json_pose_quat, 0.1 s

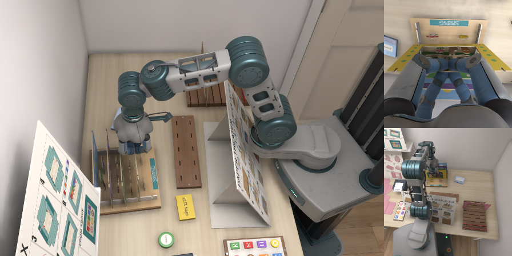R 600 -188 990, 2 -1 -100, 85 53 1, 3, tips 0 -11 156, 11 0 156, 0 11 157, -11 0 156. Base. Camera 776 471 2017, -29 -52 -80, -91 40 7
{"arm": {"position": [0.600, -0.188, 0.990], "rotation": [0.013, 0.483, 0.875, -0.001], "gripper": 0.003, "thumb": [0.000, -0.011, 0.156], "index": [0.011, 0.000, 0.156], "middle": [0.000, 0.011, 0.157], "ring": [-0.011, 0.000, 0.156]}, "base": [0.000, 0.000, 0.000]}

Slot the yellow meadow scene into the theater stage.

{"arm": {"position": [0.600, -0.189, 0.990], "rotation": [0.013, 0.487, 0.873, 0.000], "gripper": 0.000, "thumb": [0.000, 0.006, 0.146], "index": [-0.014, 0.000, 0.139], "middle": [0.000, -0.017, 0.138], "ring": [0.015, 0.000, 0.138]}}
